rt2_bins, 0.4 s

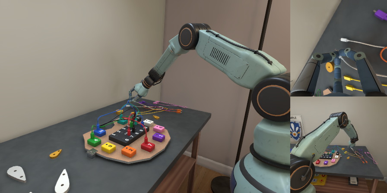R 688 -255 820, 66 11 -74, -73 -12 -67, 2, tips 0 -6 143, 10 2 144, -11 2 144. Base. Camera 34 569 1143, 53 -80 -27, -83 -56 3

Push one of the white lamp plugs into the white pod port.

0 127 129 130 128 129 128 214 128 127 129 128 129 129 128 129 129 128 128 128
